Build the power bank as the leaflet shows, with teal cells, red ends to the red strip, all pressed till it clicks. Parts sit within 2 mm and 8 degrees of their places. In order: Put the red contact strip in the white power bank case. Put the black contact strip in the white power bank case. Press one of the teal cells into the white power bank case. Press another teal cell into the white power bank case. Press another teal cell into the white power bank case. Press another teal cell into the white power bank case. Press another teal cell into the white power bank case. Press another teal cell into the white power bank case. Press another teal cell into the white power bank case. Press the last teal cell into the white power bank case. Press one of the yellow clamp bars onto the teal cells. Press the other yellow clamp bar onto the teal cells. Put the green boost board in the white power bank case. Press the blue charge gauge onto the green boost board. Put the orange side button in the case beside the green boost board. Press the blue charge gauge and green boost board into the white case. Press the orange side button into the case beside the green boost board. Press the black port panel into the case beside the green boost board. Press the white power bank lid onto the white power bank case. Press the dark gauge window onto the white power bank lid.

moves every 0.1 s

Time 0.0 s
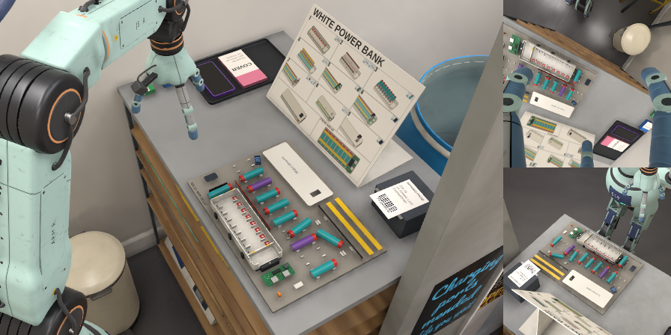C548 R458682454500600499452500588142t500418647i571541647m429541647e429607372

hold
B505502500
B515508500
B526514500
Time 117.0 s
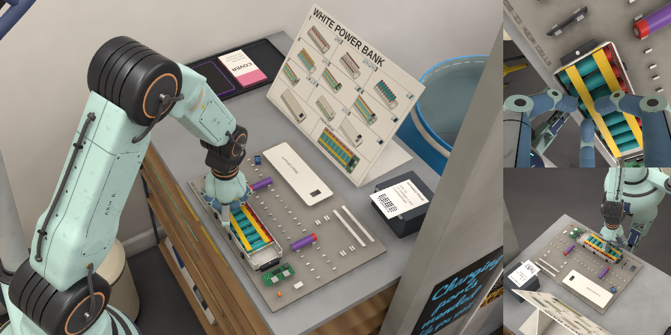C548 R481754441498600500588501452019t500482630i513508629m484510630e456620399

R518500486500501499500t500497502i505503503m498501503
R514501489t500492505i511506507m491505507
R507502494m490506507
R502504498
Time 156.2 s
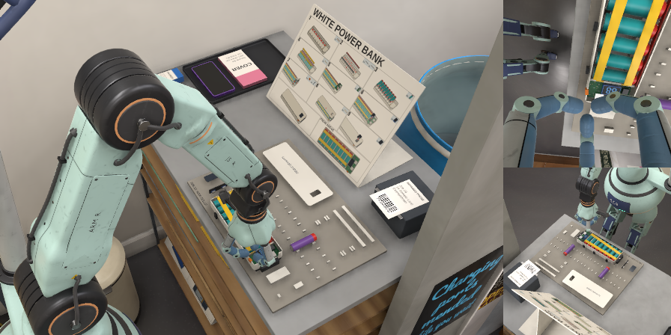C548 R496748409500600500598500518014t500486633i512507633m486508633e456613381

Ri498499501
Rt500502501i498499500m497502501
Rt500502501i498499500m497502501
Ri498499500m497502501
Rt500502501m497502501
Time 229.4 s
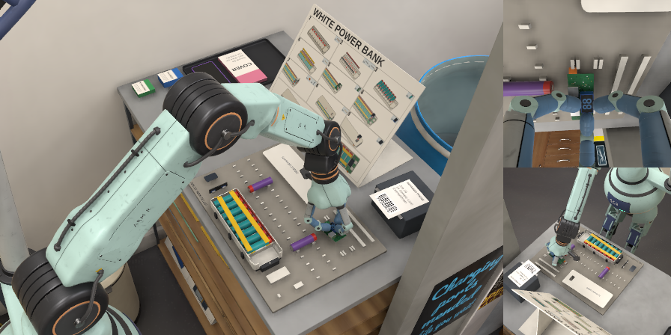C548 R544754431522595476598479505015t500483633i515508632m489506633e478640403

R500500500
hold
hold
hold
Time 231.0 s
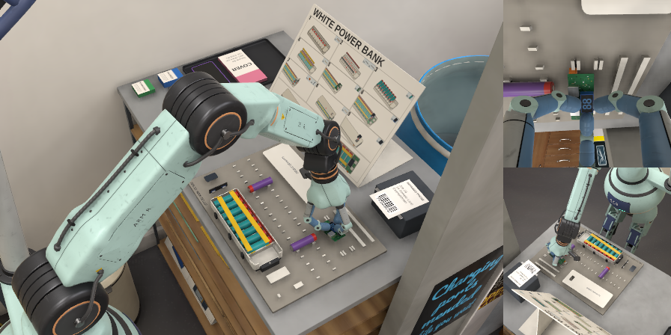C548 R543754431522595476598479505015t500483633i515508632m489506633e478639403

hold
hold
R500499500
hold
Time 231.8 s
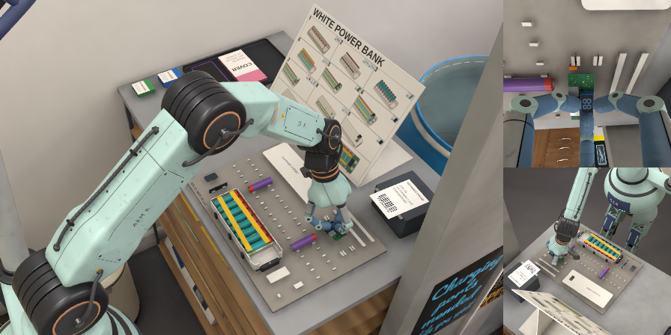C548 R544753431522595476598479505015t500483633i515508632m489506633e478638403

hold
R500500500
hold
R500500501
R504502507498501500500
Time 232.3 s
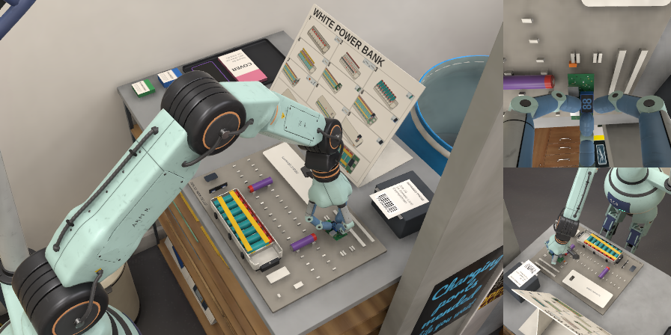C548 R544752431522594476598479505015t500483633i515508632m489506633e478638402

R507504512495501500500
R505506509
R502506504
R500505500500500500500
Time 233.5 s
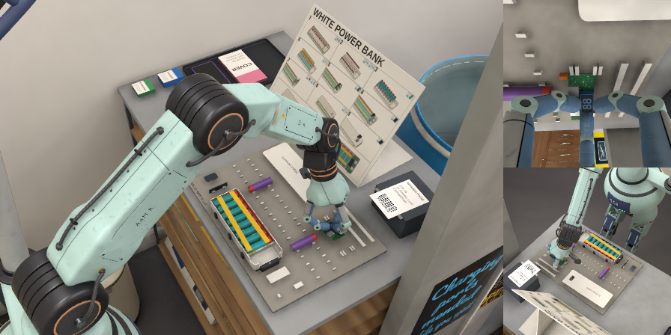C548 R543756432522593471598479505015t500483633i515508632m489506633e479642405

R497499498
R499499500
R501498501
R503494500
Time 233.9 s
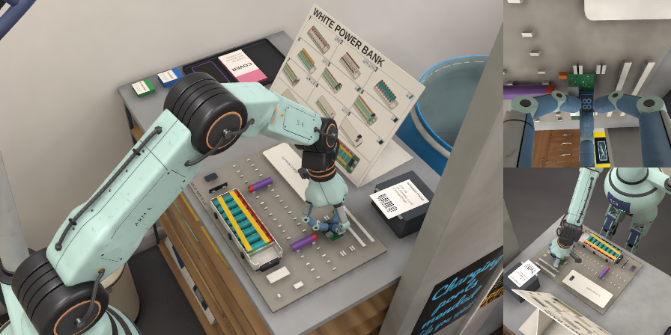C548 R542755432522593471598479505015t500483633i515508632m489506633e478641405

R504491498
R503493498
hold
hold
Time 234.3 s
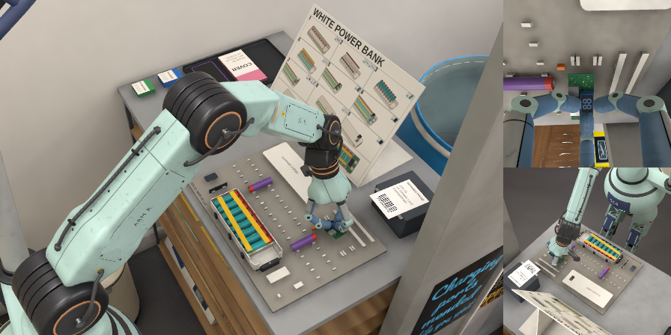C548 R544752431522593471598479505015t500483633i515508632m489506633e478640404

hold
R497493499500497501500
R492486498500492503500
R484487495501484506500
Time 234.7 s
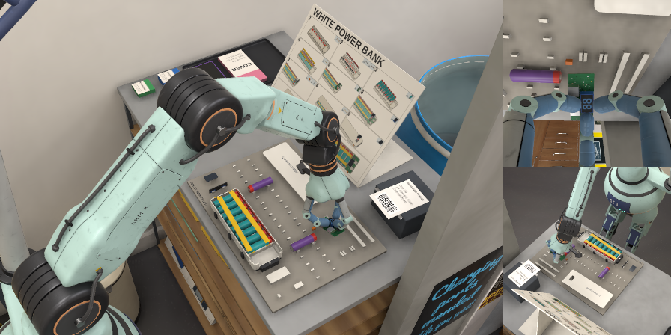C548 R541749431521594474597482514015t500483633i515508632m489506633e477637403

R477493492501476509500
R474497490501472510500
R472499490502470510500
R471500490502469509500
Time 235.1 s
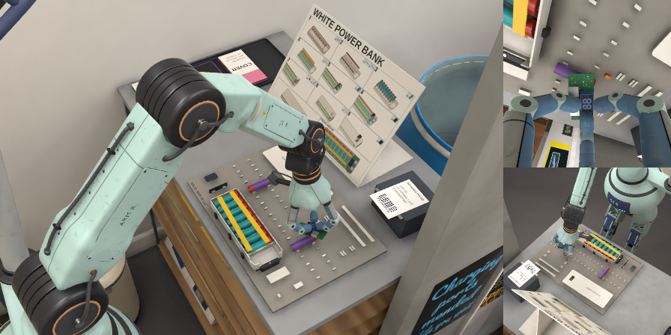C548 R529748427517597484584494554015t500483633i515508632m489506633e471628397

R471500489503468508500
R471500489503468507500
R471500489503467506500
R471500490504467505500
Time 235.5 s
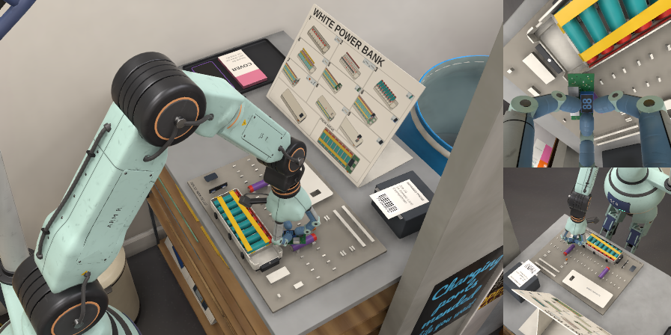C548 R516748422513599496549497587015t500483633i515508632m489506633e465621390

R471500490504468504500
R473500490504469503500
R476502491504472502500
R481505494503479501500
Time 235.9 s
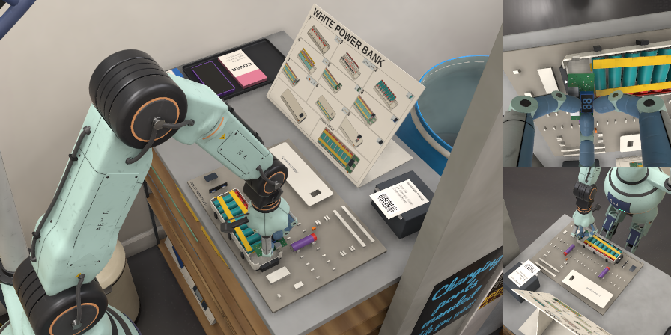C548 R505748418509599507508492599015t500483633i515508632m489506633e459615384

R488508496502486501500
R494506498501493501500
hold
hold
R501502500499499500500
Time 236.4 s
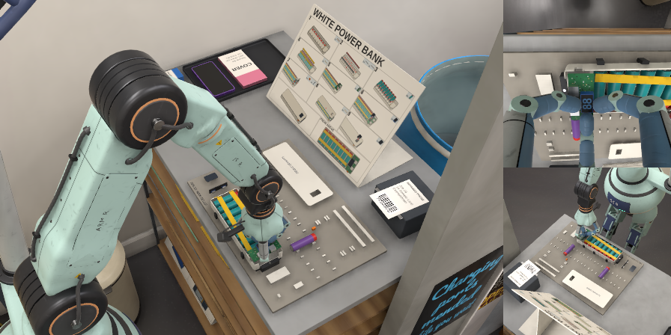C548 R503750418507599509499491600015t500483633i515508632m489506633e459615384

R502504500
R501504500499499499500
R500504500
R499503500
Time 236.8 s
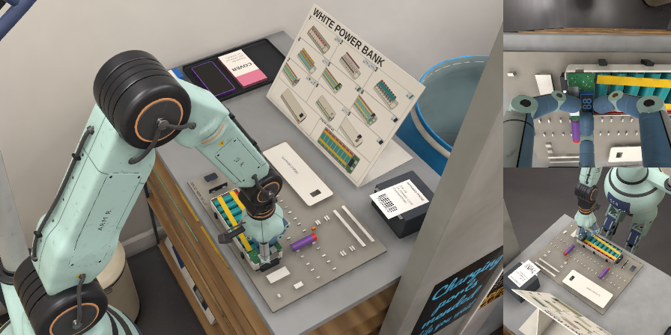C548 R503752418508599508498492600015t500483633i515508632m489506633e460616385

R499501499
R499501499498500503500
R500502500497500505500
R501503501497500506500
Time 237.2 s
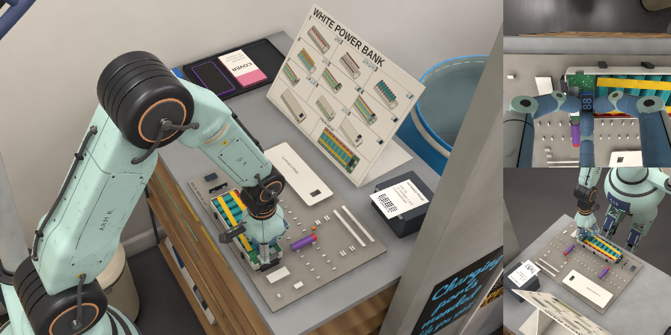C548 R503753417504600506498495600015t500483633i515508632m489506633e462617386

R501503501497500506500
R501502500
hold
hold
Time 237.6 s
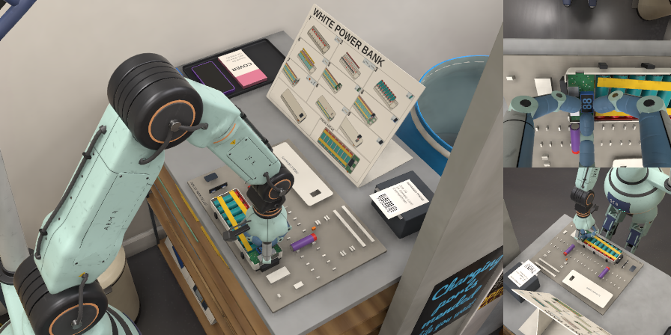C548 R503754417499600503498497600015t500483633i515508632m489506633e464619387

hold
R500500499
R501501499
R501502499
R500503500
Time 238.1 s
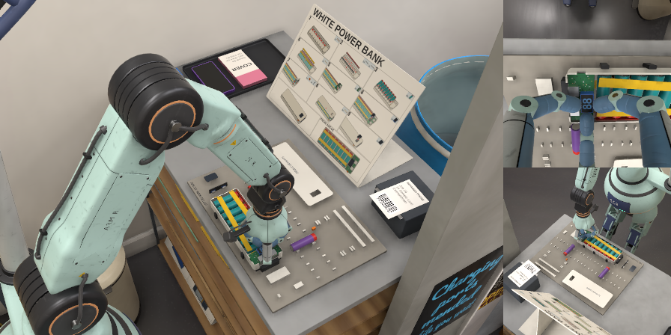C548 R503754417499600503498497600015t500483633i515509632m489506633e464619387

R500503500
R500503500
hold
hold
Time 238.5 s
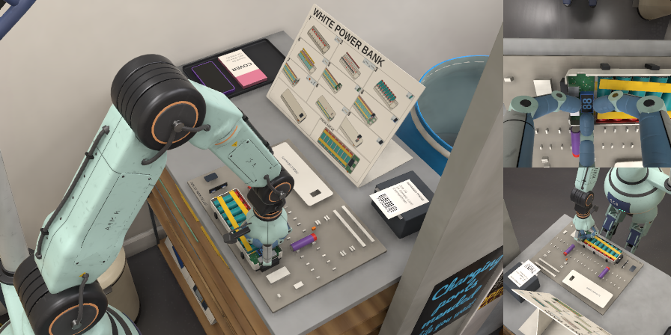C548 R503755417499600503498497600015t500483633i515509632m489506633e465620387

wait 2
R500501500
R500502500
R500502500
hold
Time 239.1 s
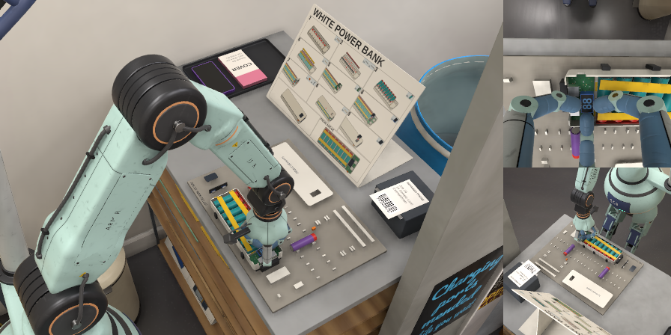C548 R503756417499600503498497600015t500483633i515508632m489506633e465620388

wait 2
Rt500505497i496495497m502500499
Rt500500499i499500500m501500500
Rt500498500i502501500m498501500
Rt500495500i504502500m496502500
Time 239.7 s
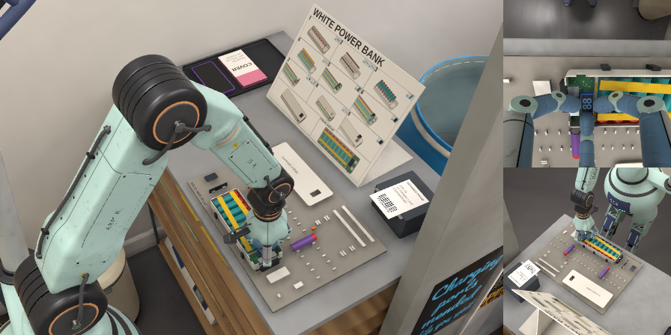C548 R503756417499600503498497600016t500483633i515509633m489506633e465620388

Rm493504500
Ri502501500
hold
hold
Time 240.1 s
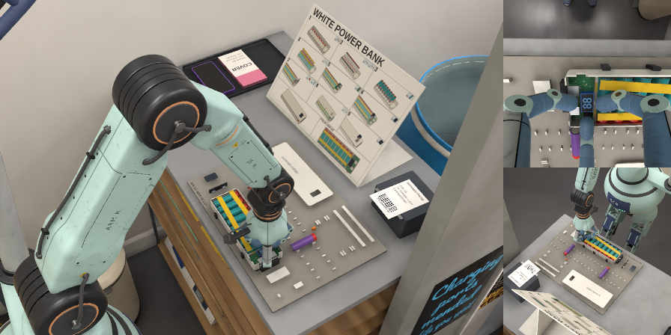C548 R503756417499600503498497600026t500478633i518510632m482510633e465620388

R500499500500502500500
R501495498500506501500
R501494495500511501500
R502497494500514501500t500501500
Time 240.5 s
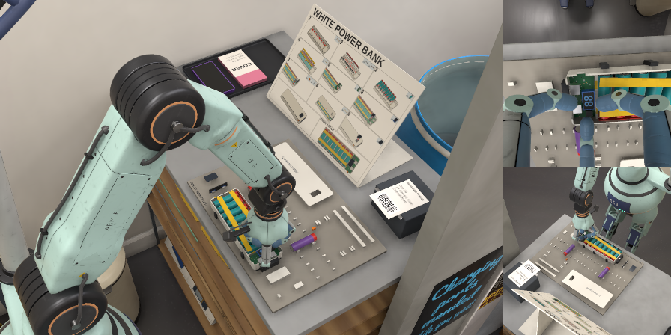C548 R503754416498600503507497600026t500478633i518510632m482510633e465619387

R503499494501516501500
R503500493501517502500
R502500493501516502500
R502500493501516502500
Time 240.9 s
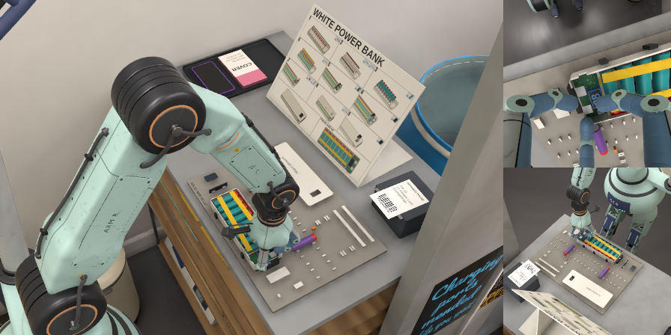C548 R504754413497600505531497595026t500479633i518510632m482510633e465619385

R502501494500515502500
R502503495500512501500
R501504497500508501500
R500504498
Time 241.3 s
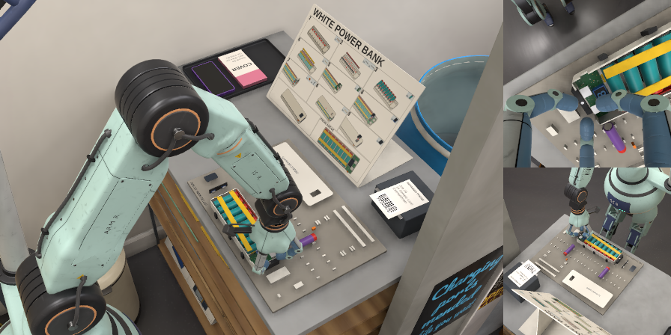C548 R505755411496600506548497588026t500479633i518510632m482510633e467619384

R500505500500501500500
R500507500
R500508500
R500510499
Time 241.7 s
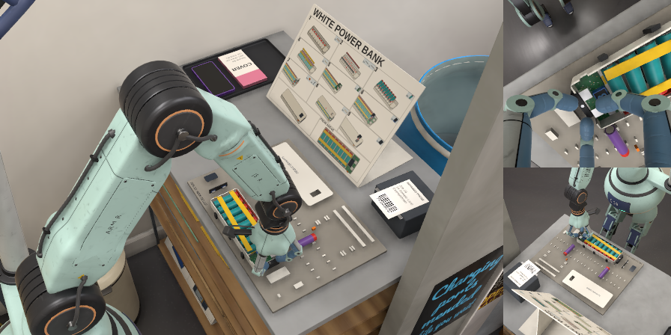C548 R505757411496600506549497587025t500479633i517510630m482510633e468620385

R500510499
R501509499i502501506
hold
Ri502502509
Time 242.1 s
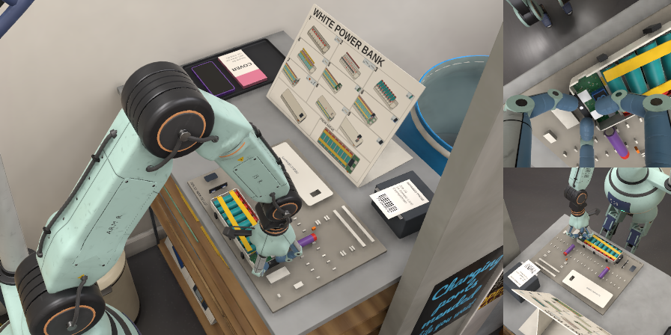C548 R505757412495600507549496587025t500479633i517509627m482510633e468621385

Ri502503510
R500504499499499500500t500503500i501501507m503499500
R500496499499497499500i500501505
R499493502499492499500t500501499i501501503m501500499
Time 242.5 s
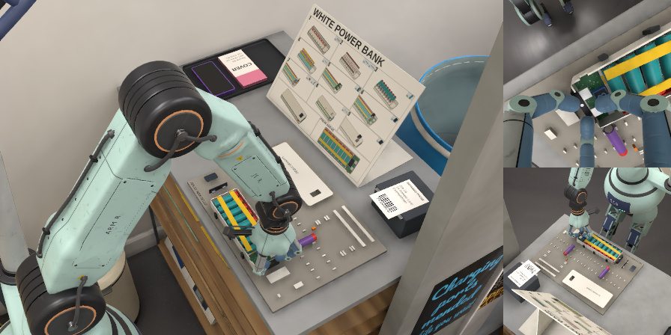C548 R505756412496600507546496589022t500482633i517510632m484509633e467620384

R498493505499486499500t500504498i496498499m505497497
R498493507500483498500t500508496i491495494m510494494
R498494508501482498500t500499500i500500501m499500501
R497495508501482499500t500497502i502501503m496502503
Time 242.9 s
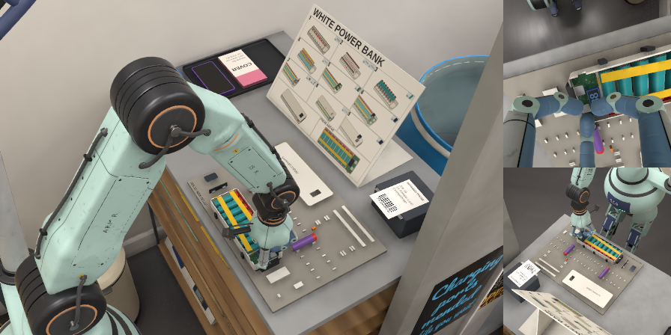C548 R504753415496600506522495597014t500485631i513508631m488507630e465619385

R497495508500482499500i503502503
R498496507500484499500
R498497505501488499500
R499498503501493499500
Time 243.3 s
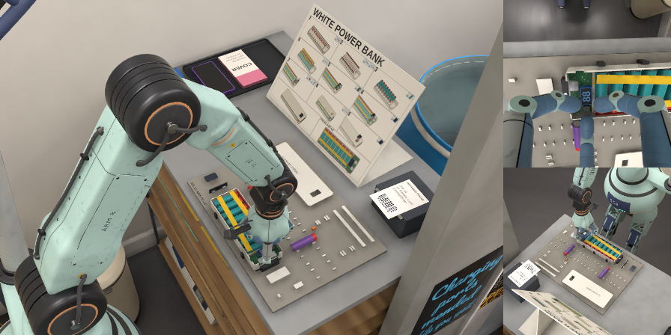C548 R503752417497600506501494600019t500482633i515509633m484509633e463618385

R500499501500497500500
hold
hold
R505497503500508500500t500501500m501500500
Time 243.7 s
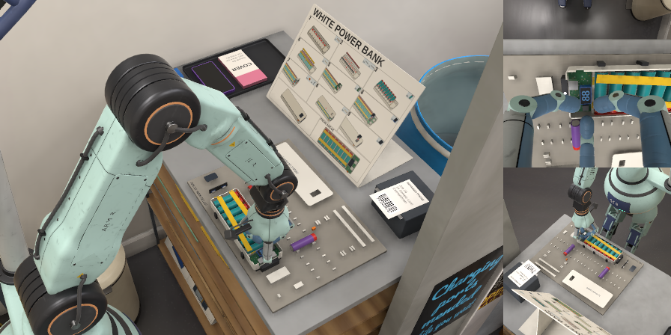C548 R503751417496600506501494600020t500482633i515509633m484509633e463618385

R511495507499517501500t500505498i495497497m506497497
R516496511498526501500t500503500i498499500m503499500
R521499513498532501500t500505497i493496496m507496496
R523500514498535501500t500499500i500500501m499500501
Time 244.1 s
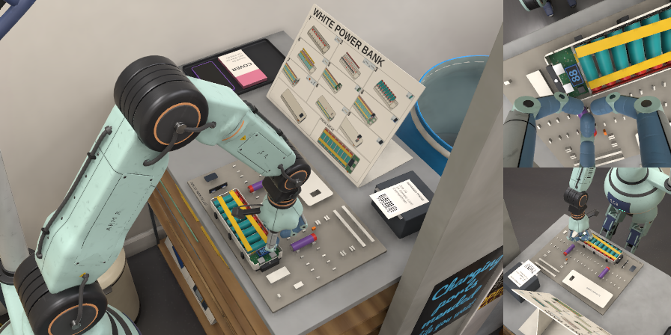C548 R511750422497600504541497591009t500487631i510506630m490506631e466620387

R524500514498537501500t500499501
R523500515498537500500
R523500515498536500500t500499501
R523500514499536500500
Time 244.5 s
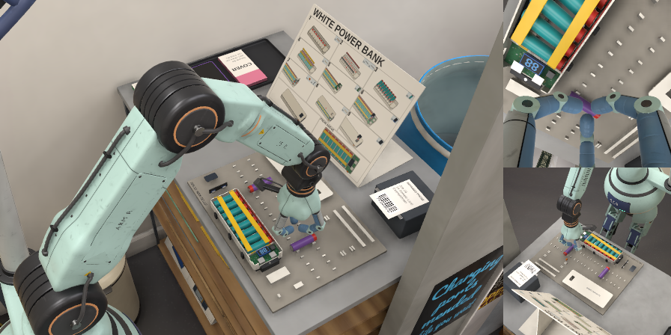C548 R521750429498600502583501556013t500485633i512507632m487507632e471625391

R523500514499536499500
R523502514499536499500
R521505514499535499500
R515512510499525499500
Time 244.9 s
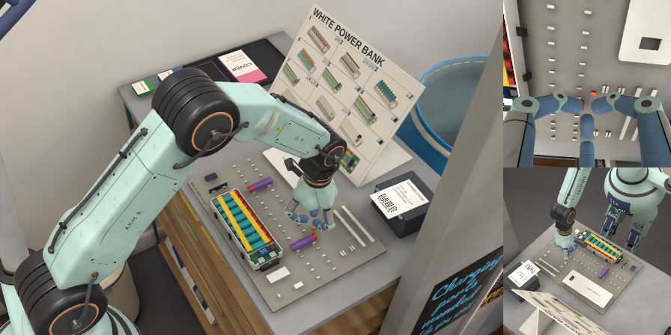C548 R531751435500600500600500508013t500485633i512507632m487507632e476632395

R509518505500514499500
R504514502500506500500
hold
hold
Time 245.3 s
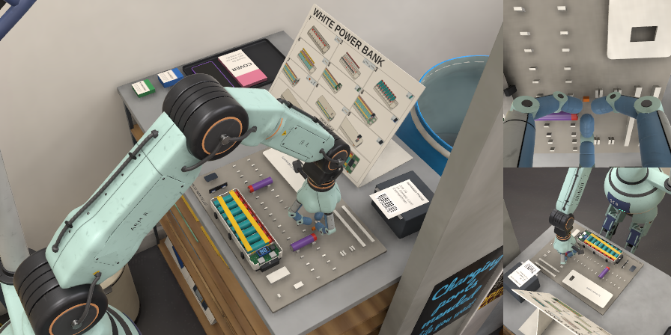C548 R532756436500600500600500500013t500485633i512507632m487507632e479636398

hold
R499503500t500503499i498499499m503499499
R499507500t500509494i489494492m511494492
R499508499500499500500t500504498i495497497m505497497
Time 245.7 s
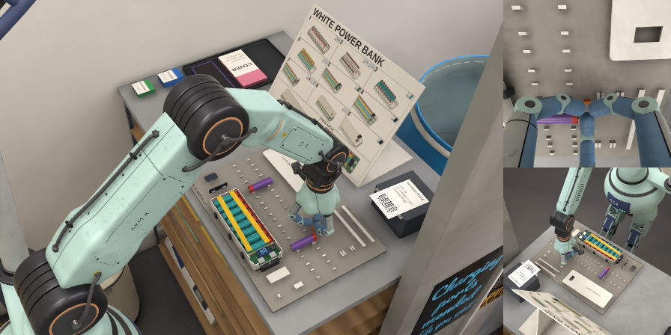C548 R532758436500600500600500500001t500491629i507504628m493504629e479637398

R499508499t500509494i488493491m512493491
R499506500t500498502i502501503m498501503
R500505500t500499502i500500502m500500502
R500503500t500497503i504502504m497502504
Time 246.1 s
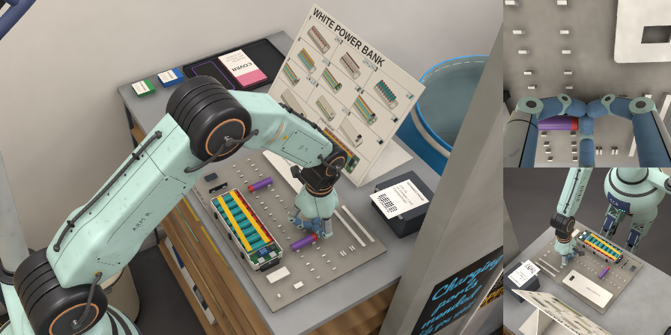C548 R531760435500600500600500501002t500490631i507504630m492504631e480638399

R500502500
hold
Ri501501501
Rm499501500
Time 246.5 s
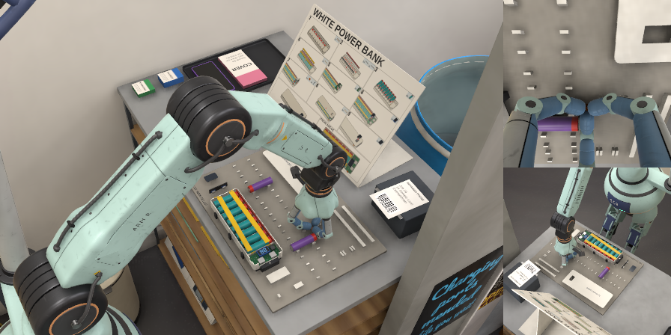C548 R531761435500600500600500501005t500489632i509505631m491505633e480638399

Ri502501502
Ri502502502
R500499500
R500498500
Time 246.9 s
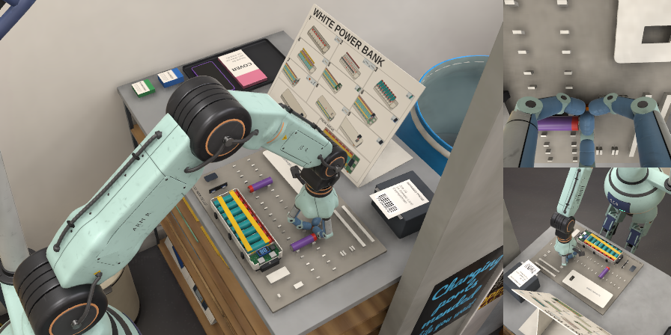C548 R531760435500600500600500501007t500489632i510506633m490506633e480638399

R501498501i502501502
R502499501i501500501
Ri500499499
Ri499499499
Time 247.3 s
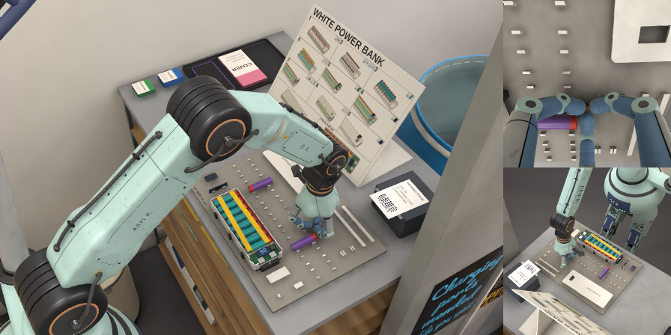C548 R532760436500600500600500501008t500489632i511506633m490506633e480638399

hold
hold
hold
hold
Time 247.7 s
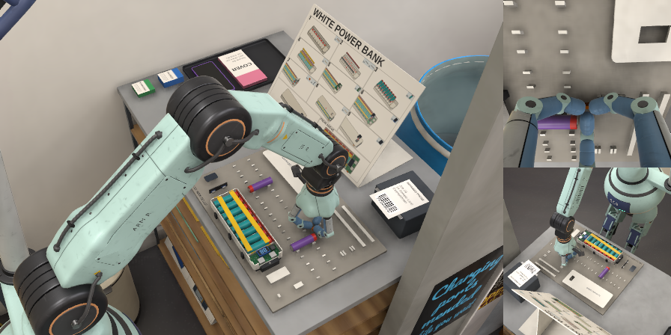C548 R532760436500600500600500501007t500489632i510506633m490506633e480638399

hold
R500501500
R500502500
R500503500
hold
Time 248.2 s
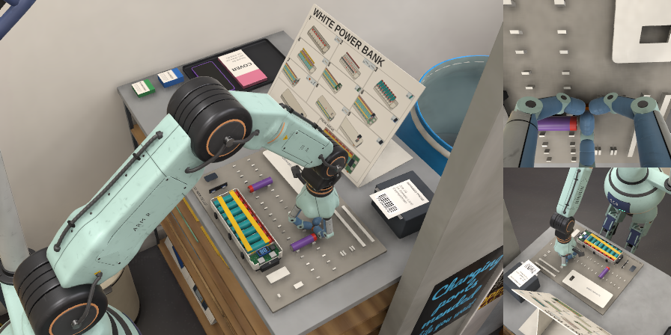C548 R532761436500600500600500501007t500489632i510506633m490506633e480638399

R500501500
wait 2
Rt500505500i496498500m504498500
hold
Rt500505500i496498500m504497500
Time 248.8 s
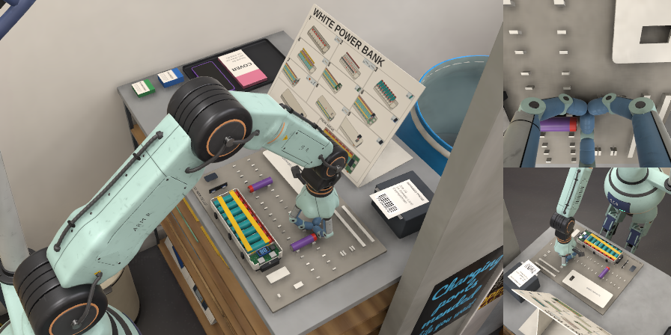C548 R532761436500600500600500501003t500491633i508505633m492505634e481638399

Rt500501499i498499498m502499498
Rt500503497i495497496m505497496
R500502500t500504496i494496494m506496494
hold
Rm506497495
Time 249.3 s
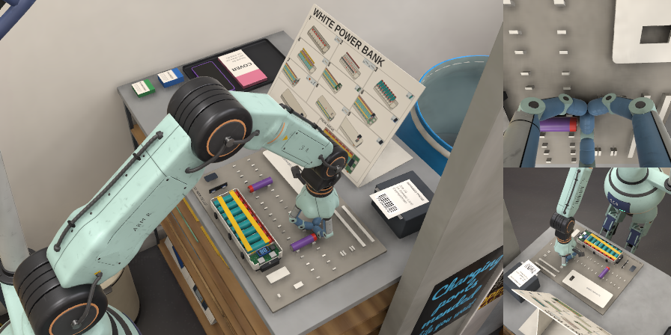C548 R532761436500600500600500501003t500491633i508505633m492505633e481638399

R500499500i494496496m506497496
R500496500
R500493500
R500492500
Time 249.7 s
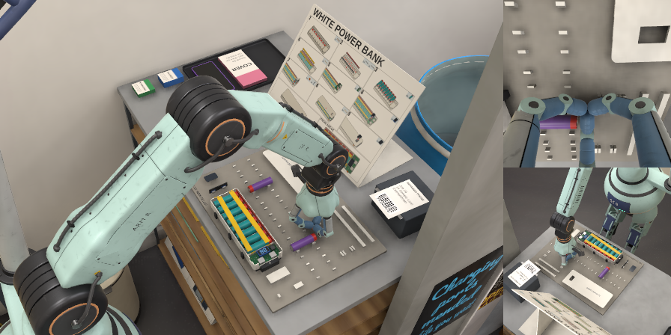C548 R532759436500600500600500501003t500491633i508505633m492505633e480638398

R500493500
hold
hold
hold
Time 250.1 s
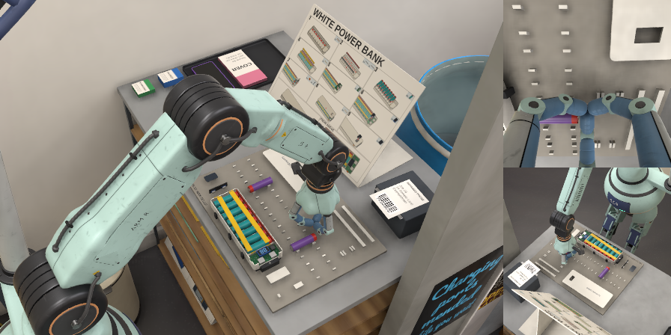C548 R532757436500600500600500501003t500491633i508505633m492505633e479637398

R500489500
R498479499500498499500
R489480493500487500500
R479488486500475500500
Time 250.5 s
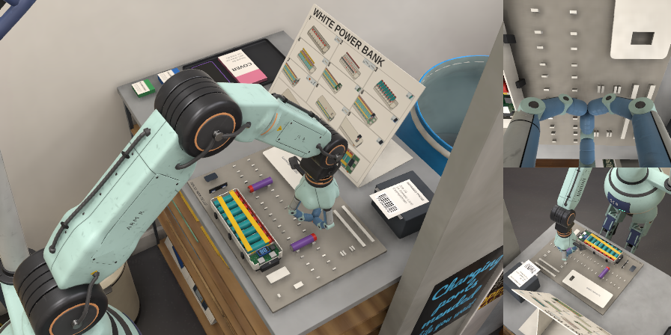C548 R530751435500600500600500509003t500491633i508505633m492505633e476632396

R474494482500469500500
R472498482500467500500
R472500482499467500500
R473500482499467500500
